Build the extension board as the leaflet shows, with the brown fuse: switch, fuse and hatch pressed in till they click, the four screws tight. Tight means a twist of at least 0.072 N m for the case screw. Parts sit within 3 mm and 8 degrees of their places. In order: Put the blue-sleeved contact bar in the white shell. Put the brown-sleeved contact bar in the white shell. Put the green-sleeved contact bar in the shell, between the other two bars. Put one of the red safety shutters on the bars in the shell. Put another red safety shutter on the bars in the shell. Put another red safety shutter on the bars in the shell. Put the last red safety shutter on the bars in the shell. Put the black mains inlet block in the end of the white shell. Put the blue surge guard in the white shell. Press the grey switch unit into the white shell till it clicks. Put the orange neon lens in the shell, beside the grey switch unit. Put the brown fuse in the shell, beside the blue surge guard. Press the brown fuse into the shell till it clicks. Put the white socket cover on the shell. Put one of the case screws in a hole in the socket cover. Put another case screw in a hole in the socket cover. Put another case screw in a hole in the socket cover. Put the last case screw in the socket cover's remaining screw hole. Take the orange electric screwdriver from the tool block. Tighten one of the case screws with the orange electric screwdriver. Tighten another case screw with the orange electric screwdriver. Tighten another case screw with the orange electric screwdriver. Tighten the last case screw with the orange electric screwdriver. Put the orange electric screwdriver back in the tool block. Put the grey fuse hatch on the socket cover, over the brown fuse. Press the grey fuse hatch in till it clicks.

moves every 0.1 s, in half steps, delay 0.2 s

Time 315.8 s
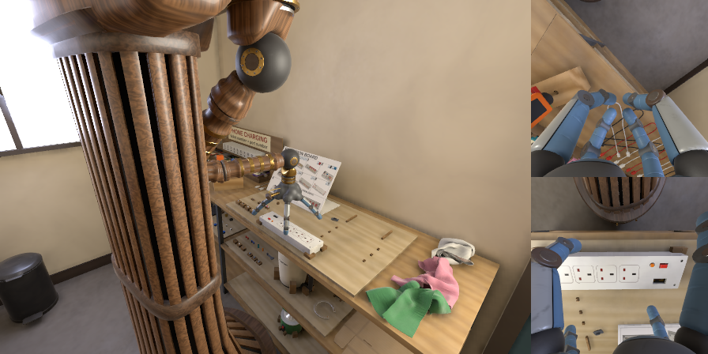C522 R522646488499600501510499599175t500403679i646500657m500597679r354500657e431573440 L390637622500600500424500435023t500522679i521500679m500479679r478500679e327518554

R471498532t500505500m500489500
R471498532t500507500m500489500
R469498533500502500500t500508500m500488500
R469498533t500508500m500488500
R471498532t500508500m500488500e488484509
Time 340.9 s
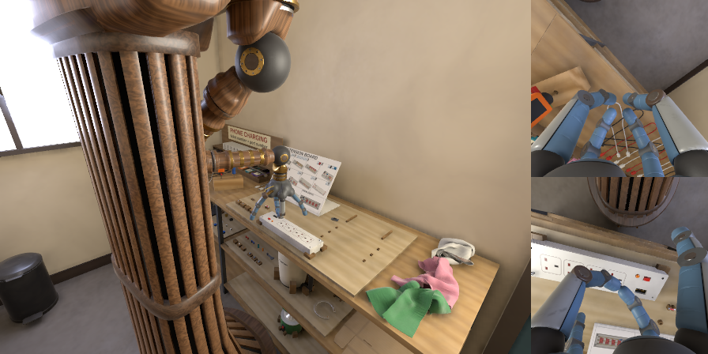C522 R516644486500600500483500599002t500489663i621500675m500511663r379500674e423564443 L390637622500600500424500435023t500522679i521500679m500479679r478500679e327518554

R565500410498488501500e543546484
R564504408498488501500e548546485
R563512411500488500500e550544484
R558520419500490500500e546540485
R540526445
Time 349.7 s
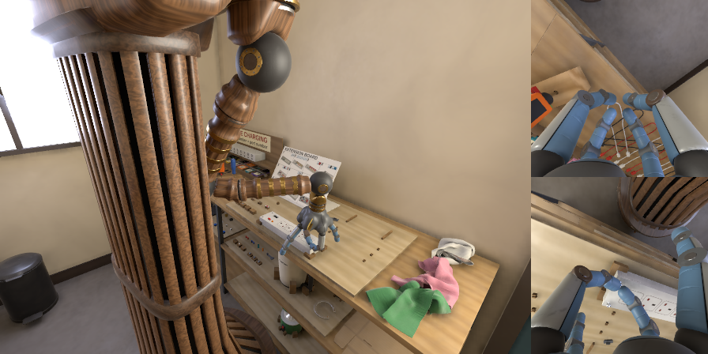C522 R544654449497599510467490594002t500489663i621500675m500510663r379500674e443584437 L390637622500600500424500435023t500522679i521500679m500479679r478500679e328518554

R498502501495498498500
R498502501493498498500
R498502501493500498500
R499502503493500498500
R499502503493500498500
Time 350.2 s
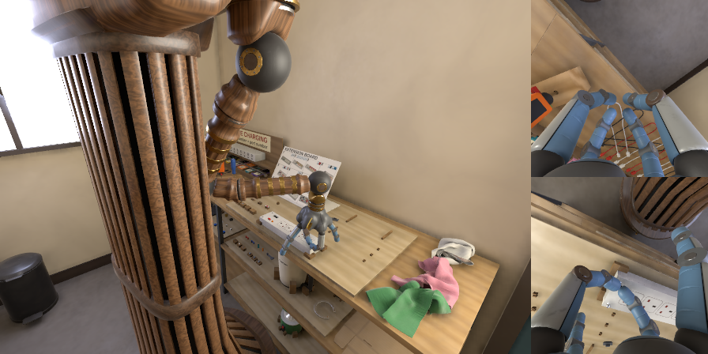C522 R544655449498600506467493594002t500489663i621500675m500510663r379500674e443583436 L390637622500600500424500435023t500522679i521500679m500479679r478500679e328518554

R499504503495500498500
R498504501495500498500
hold
hold
hold
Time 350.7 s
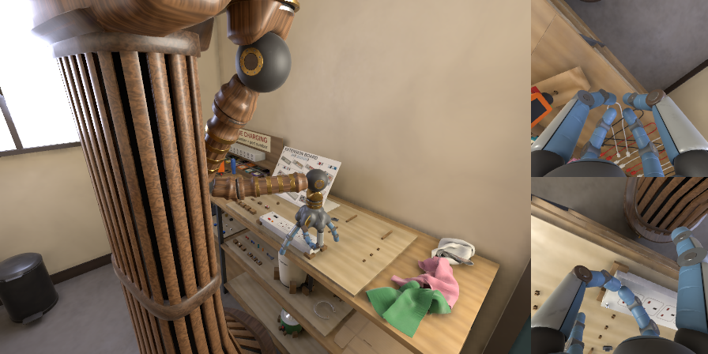C522 R544655449500600500467500594002t500490662i621500675m500511663r379500674e442583435 L390637622500600500424500435023t500522679i521500679m500479679r478500679e328518554

R499500498
R499496498
R499496503490500495500e492494503
R499498504478500493500
R498500507474500493500
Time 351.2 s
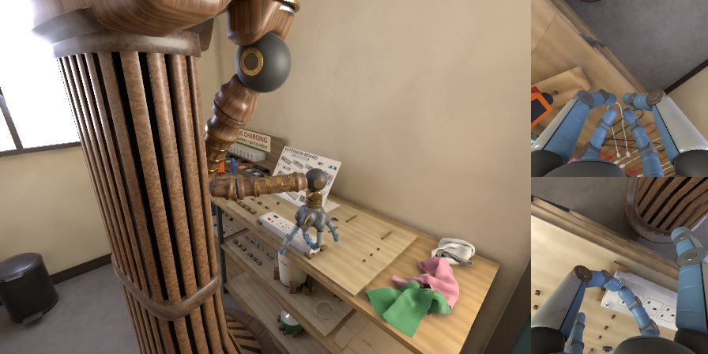C522 R544654450500600500467500594002t500489663i621500675m500511663r379500674e442583435 L390637622500600500424500435023t500522679i521500679m500479679r478500679e328518554

R500500506475500490500
R499500504477500489500e494496496
R498502505478500493500
R499502503488500496500
hold
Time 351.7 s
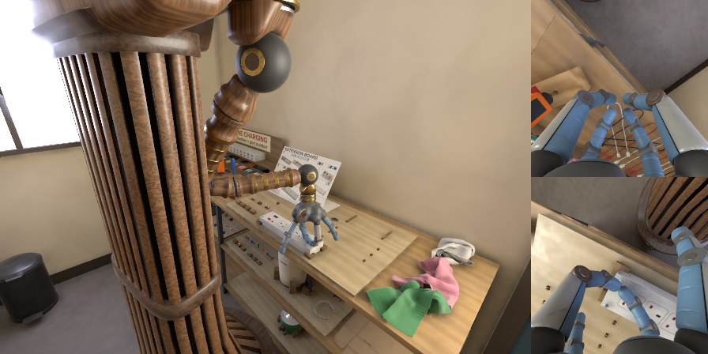C522 R544654451508597478468523592002t500490663i621500675m500511664r379500674e440583434 L390637622500600500424500435023t500522679i521500679m500479679r478500679e327518554

R499502498
hold
R499502498
R501502497
R501502496507500502500
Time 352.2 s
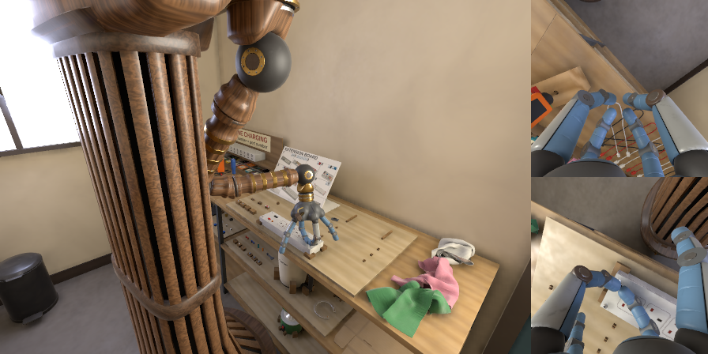C522 R544655451509596473469529590002t500490663i621500675m500511664r379500674e440583434 L390637622500600500424500435023t500522679i521500679m500479679r478500679e328518554

R502500493515500505500t500503498m501493495
R501498491520498508500
R503498490522500507500
R503500490522500507500e502496510
R501500491522500507500e502498512
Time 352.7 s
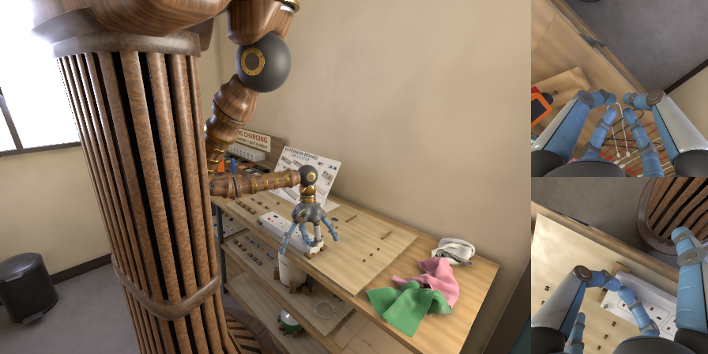C522 R544655451506598481467520592002t500489663i621500675m500511664r379500674e440583434 L390637622500600500424500435023t500522679i521500679m500479679r478500679e328518554

R501500491517500506500e503500509
R501500491513500506500
R500500494508500504500
hold
hold
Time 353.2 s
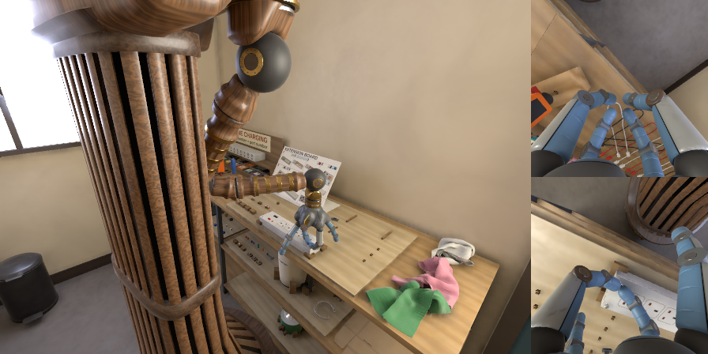C522 R544655450500600499466501594002t500489663i621500675m500510663r379500674e441583436 L390637622500600500424500435023t500522679i521500679m500479679r478500679e328518554

R501500497
R501502497
hold
hold
hold
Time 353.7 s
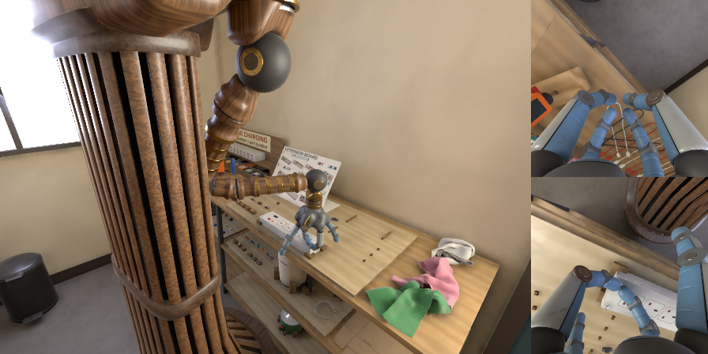C522 R544655450500600500467500594002t500489663i621500675m500510663r379500674e442583436 L390637622500600500424500435023t500522679i521500679m500479679r478500679e328518554

Rt500503498m500495496
Rt500501499m500498499
Rt500499500m500501500
Rt500498500m500502500
Rt500497500m500503500
Rt500495500i507500496m500505500r493500496
Ri515500491m500505500r486500492
Ri518500488r481500488
Ri516500489r484500489
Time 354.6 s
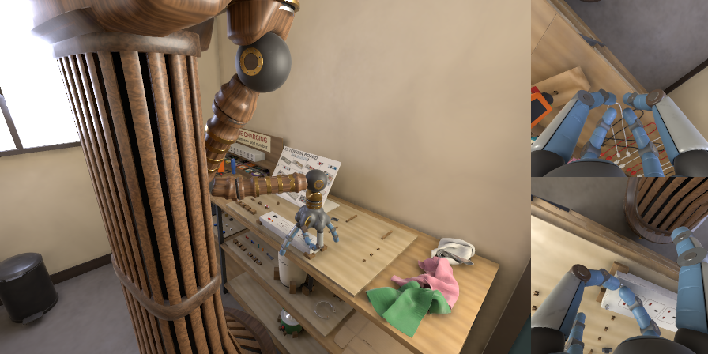C522 R544655450500600500467500594007t500486663i622500674m500513663r378500674e442583436 L390637622500600500424500435023t500522679i521500679m500479679r478500679e328518554

Ri511500491r489500492
R499498498i507500494r494500495
R499486498r496500497
R499472498t500498500m500502500
R499466496t500497500i501500499
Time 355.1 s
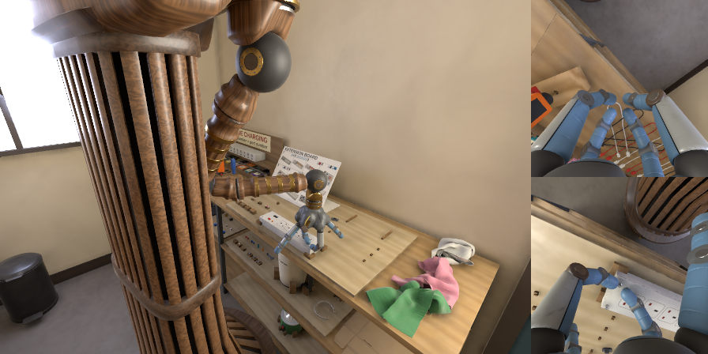C522 R544655450500600500467500594014t500484663i643500660m500517663r356500660e441583436 L390637622500600500424500435023t500522679i521500679m500479679r478500679e328518554

R499468496i501500499e498496505
R499478498r498500498
R501492497r498500498
R501498497
hold
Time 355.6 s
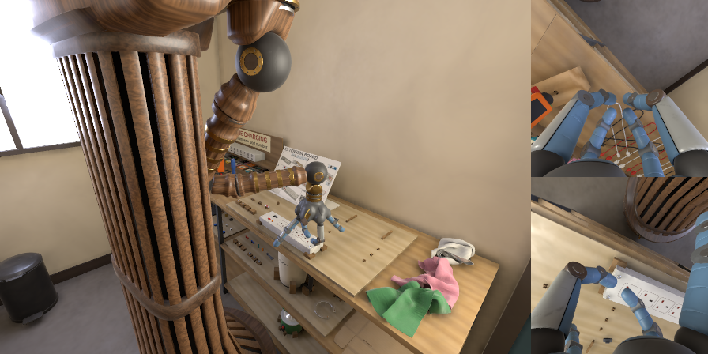C522 R544648450500600500467500594018t500481663i645500658m500518663r356500659e441582436 L390637622500600500424500435023t500522679i521500679m500479679r478500679e328518554

hold
R488500513500502500500r497500497
R476500532500504500500
R459502556500510500500e462468518
R444502574502514499500e452454526
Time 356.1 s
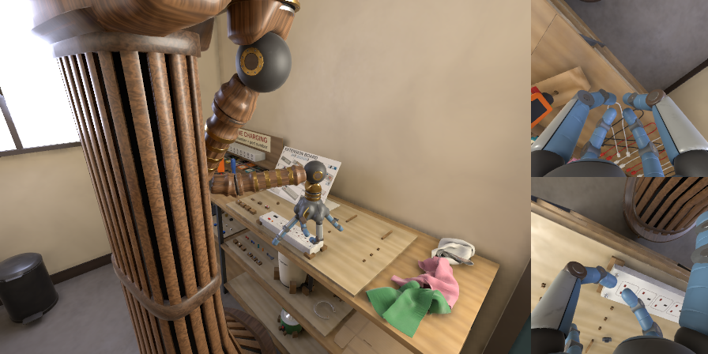C522 R542648452500600500468500595018t500481663i646500657m500519664r356500660e440582436 L390637622500600500424500435023t500522679i521500679m500479679r478500679e328518554

R438502582502516499500e449450525
R437500583500518500500e453450524
R437502585500518500500e458450524
R439502584500518500500e464456517
R439500584502518499500e473472501
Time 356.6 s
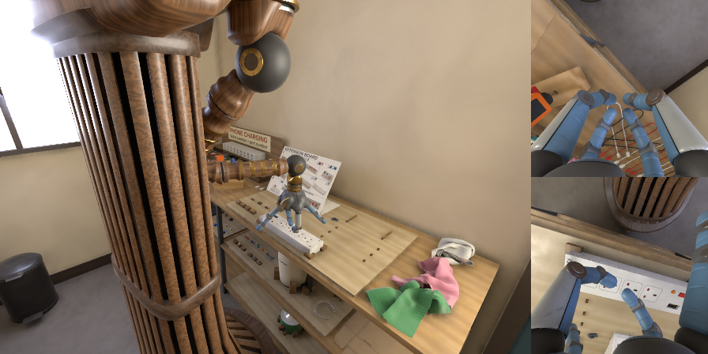C522 R526648473500600499482500598018t500481663i646500657m500519664r356500660e429571442 L390637622500600500424500435023t500522679i521500679m500479679r478500679e328518554

R438500582502518499500e478482493
R437502583502518499500e481480501
R439502584502518499500e488486502
R437502585503518501500e502510487
R437502583503518501500e509514488
